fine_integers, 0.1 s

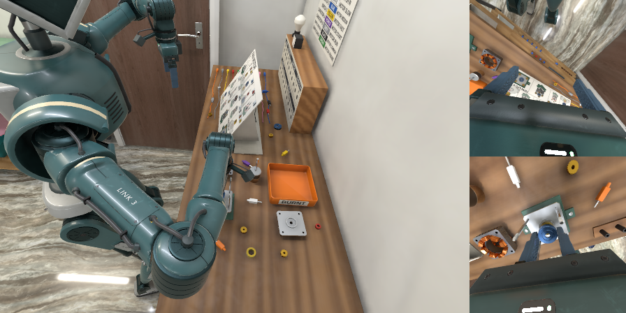R 355 -245 79, 0 0 -100, -56 -83 0, 36. L 317 155 275, 0 0 -100, 0 100 0, 110. Base. Camera 199 -637 687, 31 62 -72, 92 -39 7
35512,-24528,7887,-30008,9170,-50,3589,31697,15461,27539,-24,31413,-13,11000,0,0,0

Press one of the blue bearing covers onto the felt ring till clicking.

35574,-24554,7815,-29994,9175,-83,2545,31689,15469,27538,-23,31413,-12,11000,2,3,0
